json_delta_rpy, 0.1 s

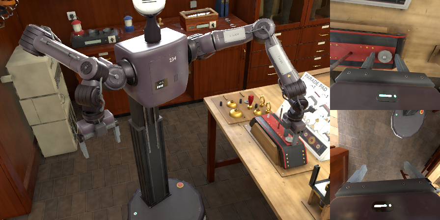R 284 -394 408, 0 0 -100, 0 100 0, 110. L 505 431 124, 0 0 -100, 92 -40 0, 57. Base. Camera 1049 -622 1061, -69 45 -57, 59 81 -7

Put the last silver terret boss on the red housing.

{"left": {"position": {"x": 0.1, "y": 0.0, "z": 3.5}}}
